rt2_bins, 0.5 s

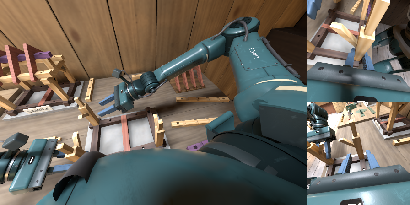R 414 8 133, 23 89 -40, 97 -25 1, 44. L 277 111 91, -20 -79 -57, -97 26 -1, 23. Base. Head -30 48. Camera 97 -39 444, 58 -33 -74, -50 -87 0

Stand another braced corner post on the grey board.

0 128 128 128 128 128 128 153 128 128 126 128 127 128 167 128 128 128 128 128
